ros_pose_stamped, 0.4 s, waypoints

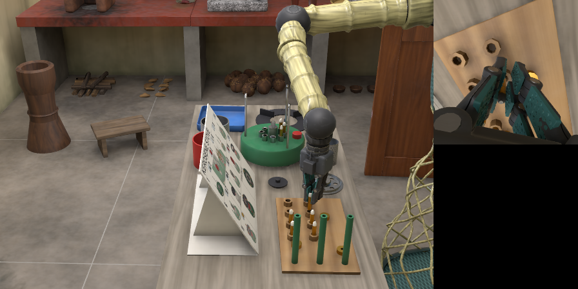R 649 160 74, 0 0 -100, -64 77 -1, 11. Camera 1159 1412 943, -16 -87 -47, -98 19 -2
pose: {position: {x: 0.6488, y: 0.1599, z: 0.0739}, orientation: {x: -0.342, y: 0.940, z: -0.003, w: 0.001}}
gripper: {position: 0.0106}

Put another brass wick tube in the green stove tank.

pose: {position: {x: 0.6732, y: 0.0940, z: 0.1243}, orientation: {x: -0.387, y: 0.922, z: 0.000, w: 0.000}}
gripper: {position: 0.0000}
